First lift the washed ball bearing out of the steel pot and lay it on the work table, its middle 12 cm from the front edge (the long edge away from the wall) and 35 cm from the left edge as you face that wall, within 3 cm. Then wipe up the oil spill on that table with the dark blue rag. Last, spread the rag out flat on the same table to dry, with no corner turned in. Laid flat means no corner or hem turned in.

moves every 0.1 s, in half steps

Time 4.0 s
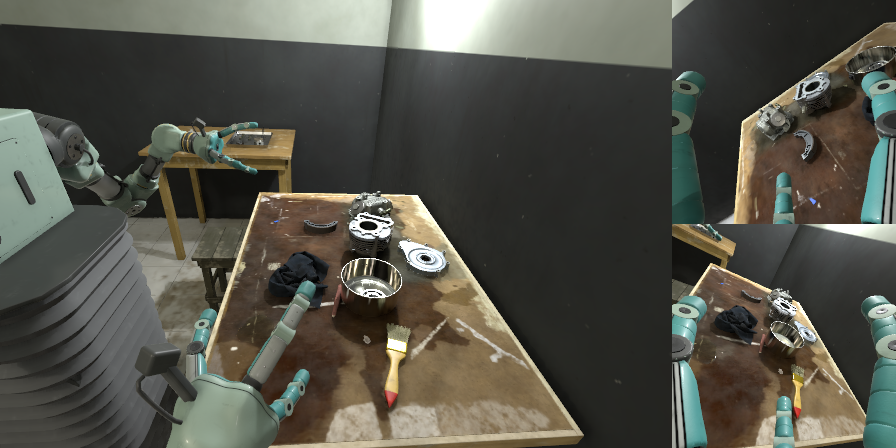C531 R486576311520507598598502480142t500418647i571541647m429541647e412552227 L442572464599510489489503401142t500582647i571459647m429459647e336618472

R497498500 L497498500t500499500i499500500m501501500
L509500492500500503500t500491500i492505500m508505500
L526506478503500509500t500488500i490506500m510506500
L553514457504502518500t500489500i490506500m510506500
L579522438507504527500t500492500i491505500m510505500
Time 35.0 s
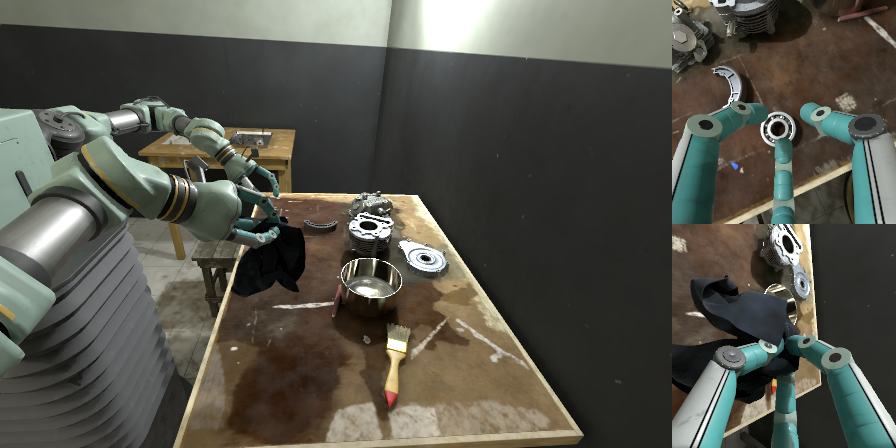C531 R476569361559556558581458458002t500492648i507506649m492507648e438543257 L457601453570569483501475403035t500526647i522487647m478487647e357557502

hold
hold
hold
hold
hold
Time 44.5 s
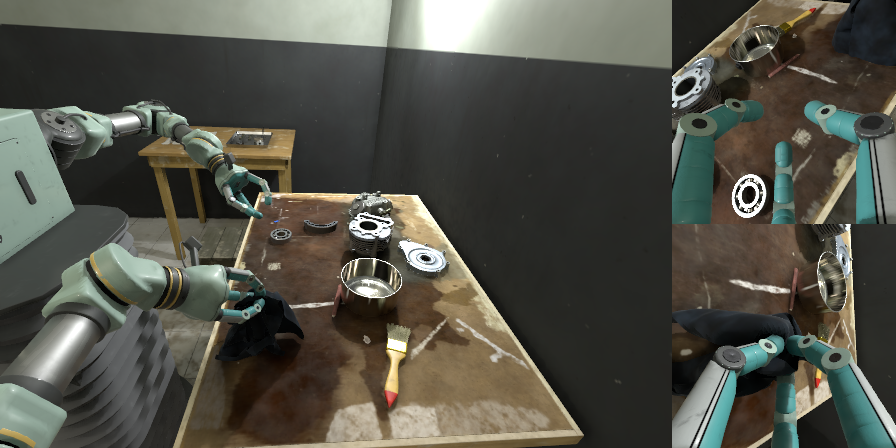C531 R470601354558561555582460458002t500492648i507506648m492507648e434567251 L455597427569548446448482417045t500530647i526485647m474485647e358559501

R524396505504502496500 L493486429499540476500
R523394506504502496500 L494486431499540476500
R523396506504502496500 L494486431499540476500
R523394506504502496500 L495486432499540476500
R521400505 L495486432499540476500
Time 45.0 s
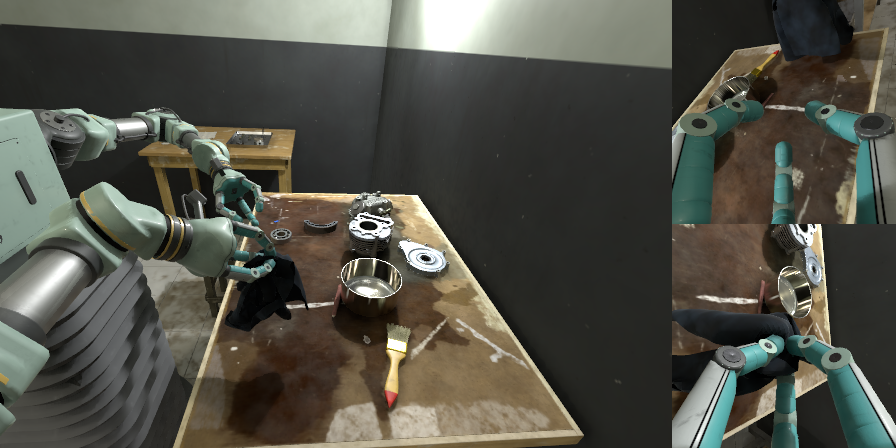C531 R475579356560558555580459455002t500492648i507506648m492507648e436551253 L453594412558536427423493436045t500530647i526485647m474485647e365564500

R517414503503500497500 L495488441500534480500
R513436502503500497500 L494488453499526484500
R507460502 L495492472499516490500
hold
hold
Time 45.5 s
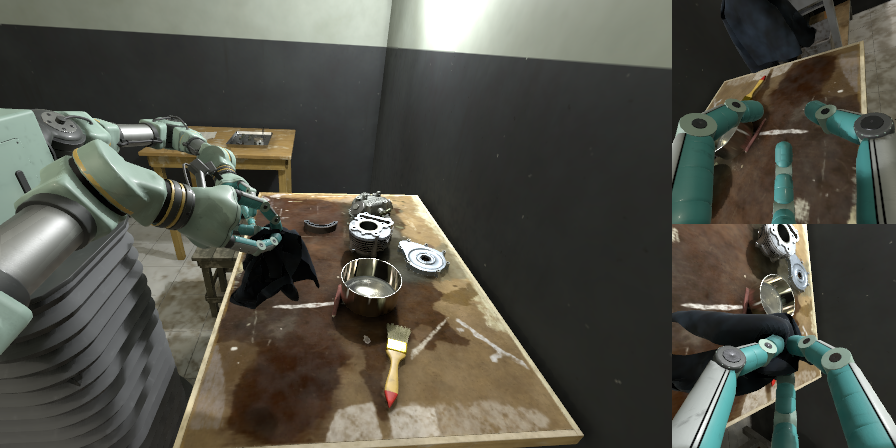C531 R478569356561556556579459455002t500492648i507506648m492507648e436543254 L453593405549531418414500448045t500530647i526485647m474485647e370570498

hold
L499496499
hold
hold
hold
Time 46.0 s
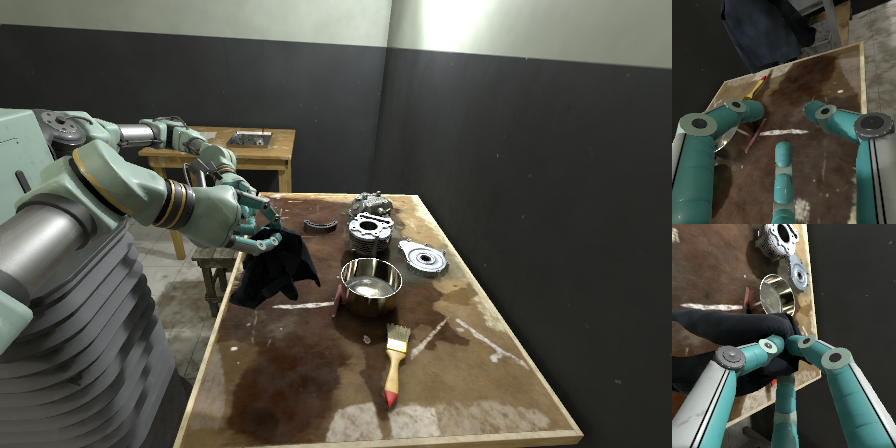C531 R478569356561556556579459455002t500492648i507506648m492507648e436543254 L453593405549531418414500448045t500530647i526485647m474485647e370570498

hold
hold
hold
hold
hold
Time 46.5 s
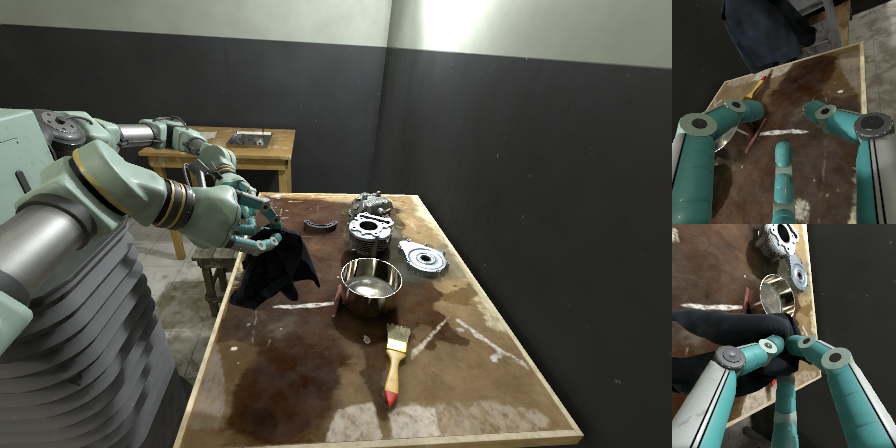C531 R478569356561556556579459455002t500492648i507506648m492507648e436543254 L453593405549531418414500448045t500530647i526485647m474485647e370570498

hold
hold
hold
hold
hold
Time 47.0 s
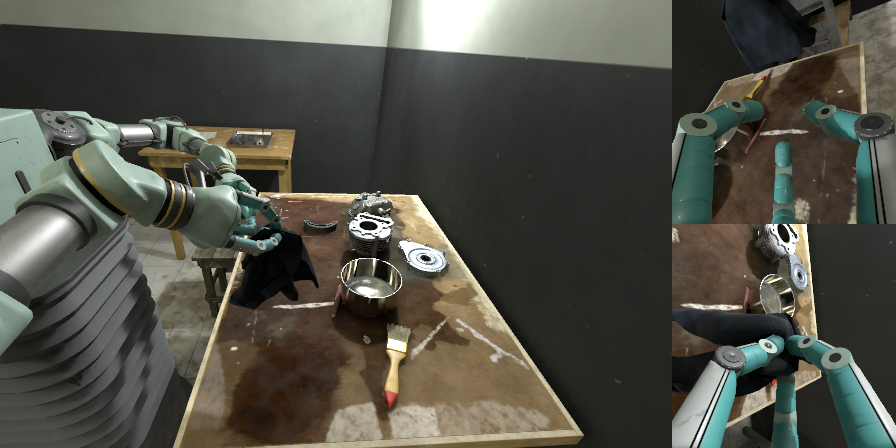C531 R478569356561556556579459455002t500492648i507506648m492507648e436543254 L453593405549531418414500448045t500530647i526485647m474485647e370570498

hold
hold
hold
hold
hold
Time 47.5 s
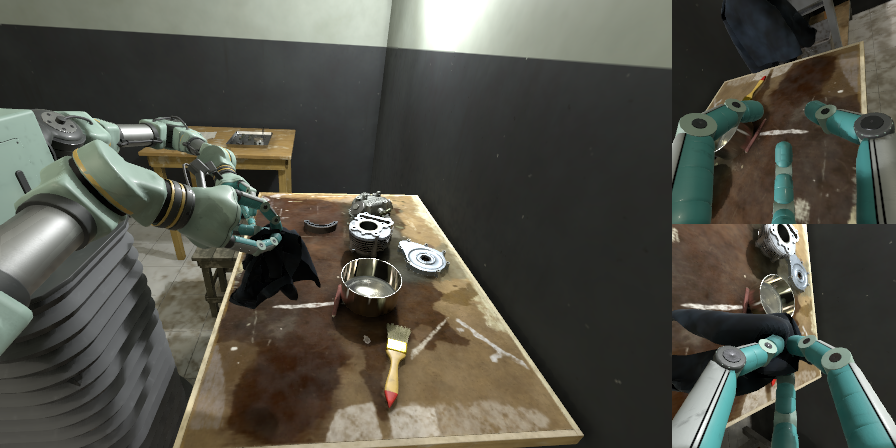C531 R478569356561556556579459455002t500492648i507506648m492507648e436543254 L453593405549531418414500448045t500530647i526485647m474485647e370570498

hold
hold
hold
R496494496500494500500 L499496493497502506500t500498500i499501500m502501500
R494490494500488500500 L502494487491504511500t500497499i497502499m503502499
